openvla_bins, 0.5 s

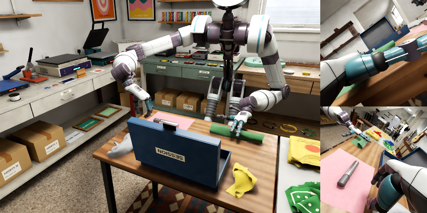R -97 34 1217, 2 91 42, 84 21 -50, 44, tips 21 26 153, 30 90 155, 6 90 154. L 436 180 1241, -20 98 -4, 41 12 90, 119, tips 154 -2 40, 40 -182 114, 6 -186 129. Base. Camera 1456, -2 -91 -42

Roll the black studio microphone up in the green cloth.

128 128 128 128 128 128 95 128 128 128 128 128 128 128 128 128 134 123 139 128 127 126 255 128 128 128 122 130 132 128 128 128 128 128 128
